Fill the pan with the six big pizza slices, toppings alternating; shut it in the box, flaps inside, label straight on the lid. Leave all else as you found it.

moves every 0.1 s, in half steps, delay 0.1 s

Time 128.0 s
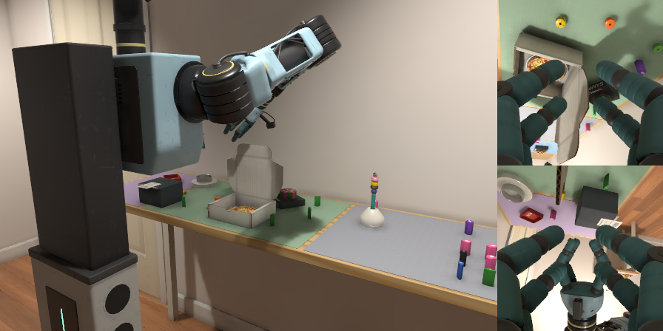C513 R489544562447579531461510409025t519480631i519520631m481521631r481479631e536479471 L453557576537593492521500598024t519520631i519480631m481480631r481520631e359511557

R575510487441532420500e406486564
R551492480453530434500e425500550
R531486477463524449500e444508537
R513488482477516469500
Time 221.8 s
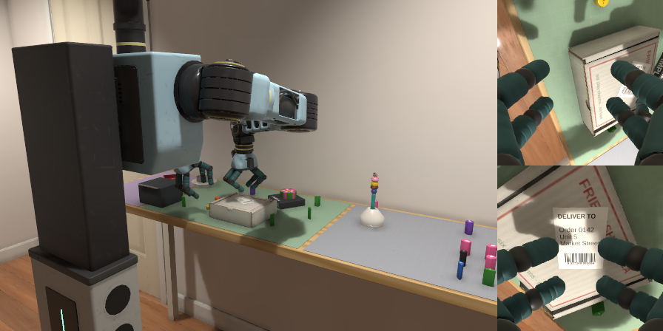C513 R496590550501600503590498544030t519476610i519522610m481522611r481478611e530520482 L460582535533588534562453562049t518533631i519467631m481467631r481533631e377535556

hold
hold
R501508499t500498502i500502502m500502502r500498502
R501518499
R501526499
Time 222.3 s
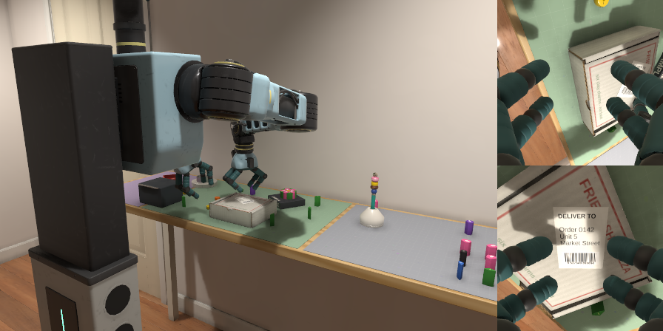C513 R496590550501600502589498545038t519473612i519527611m481527612r481473611e530520482 L460582535533588534562453562049t518533631i519467631m481467631r481533631e377535556

R501528499
R501526499
R501522499
R501514499
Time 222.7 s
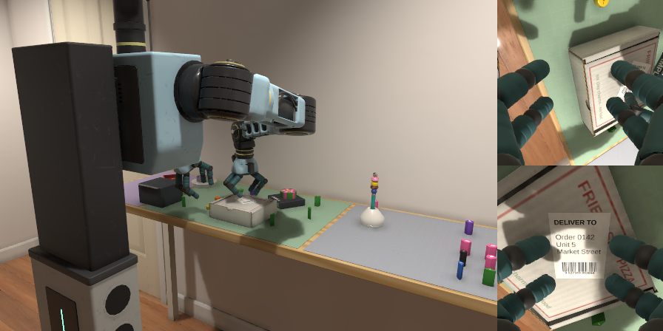C513 R496595550501600502589498545041t519471613i519529613m481528613r481471613e529522482 L460582535533588534562453562049t518533631i519467631m481467631r481533631e377535556

R500508497
hold
hold
hold
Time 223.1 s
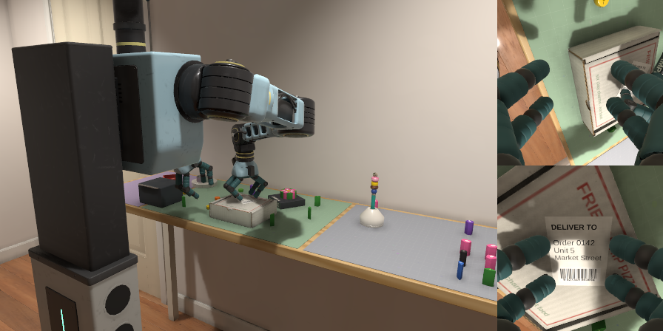C513 R496597551501600502589498545041t519471613i519529613m481528613r481471613e528523482 L460582535533588534562453562049t518533631i519467631m481467631r481533631e377535556

R500502497
R500506497
R499510496
R500510497
R500508497
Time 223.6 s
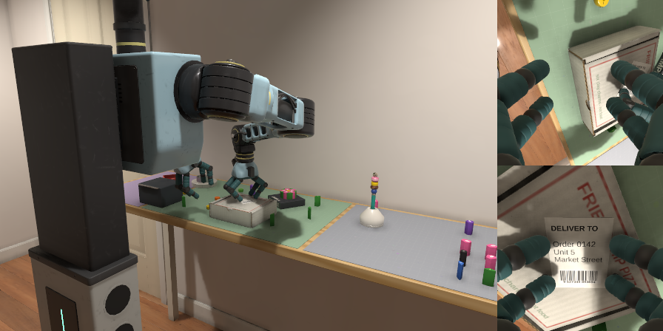C513 R496598550501600502589498545041t519471613i519529613m481528613r481471613e528523482 L460582535533588534562453562049t518533631i519467631m481467631r481533631e377535556

R499506499500502500500
R499504496500508500500m500501500
R499504496499518501500
R497504494500528503500i500501500
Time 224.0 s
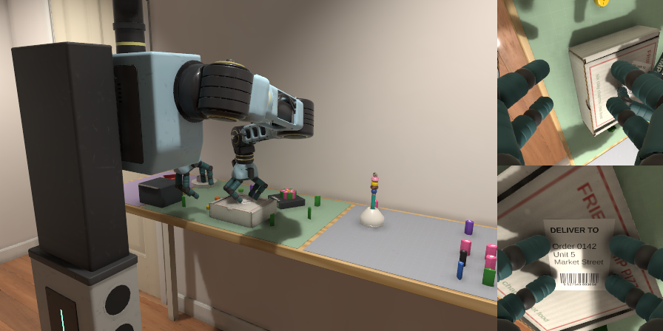C513 R496599550501600502590498544041t519471613i519528613m481528613r481471613e528524482 L460582535533588534562453562049t518533631i519467631m481467631r481533631e377535556

R499504493500536503500
R499504493501540501500i500501501m500501501
R499504490499540501500 L500498497
R499504490499530501500
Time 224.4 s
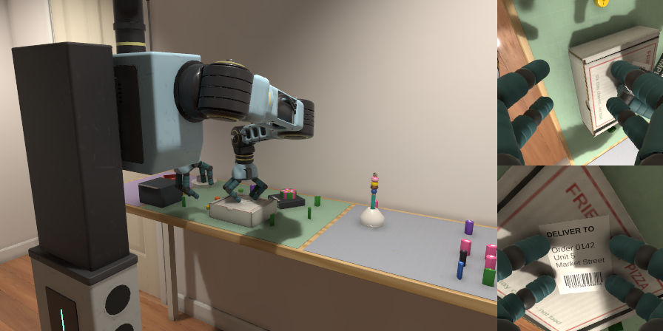C513 R496599550501600503596499528042t519471613i519528613m481528613r481471613e528524482 L460582535533588534562453562049t518533631i519467631m481467631r481533631e377535556

Rt500501499
hold
hold
hold
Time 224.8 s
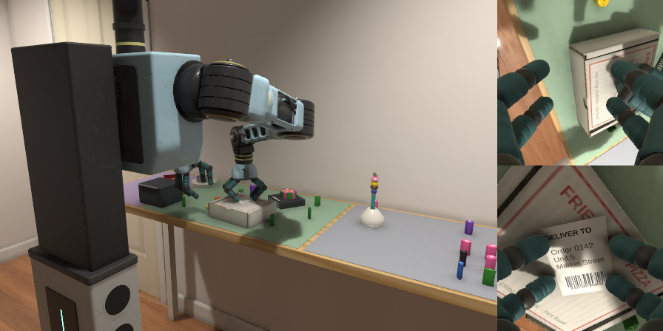C513 R496598550501600502599499516042t519471613i519528613m481529613r481471613e528524482 L460582535533588534562453562049t518533631i519467631m481467631r481533631e377535556

R500506497501504501500 L524508484500498500500t500499500i500502500m500502500r500498500
L549518470501494499500t500495499i500507499m500507499r500492499
L569524458501490499500t500498500i500502500m500502500r500498500
L576528457503488497500t500494499i500509499m500509499r500491499
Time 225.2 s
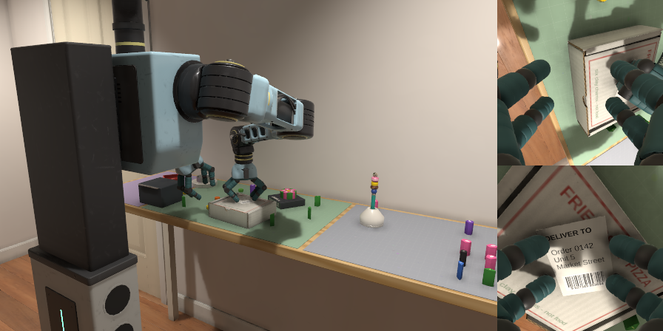C513 R496598550501600502599498516042t519471613i519528613m481529613r481471613e528524482 L463583534533588534561453563046t518531631i519469631m481469631r481531631e381537556

Rt500502498i500501500 L575528456503488497500t500500501i500500501m500500501r500499500
L573528457503490497500t500496500i500507499m500507499r500493499
L565528463503492497500t500500501i500498501m500498501r500502501
L556530474503494497500i500498500
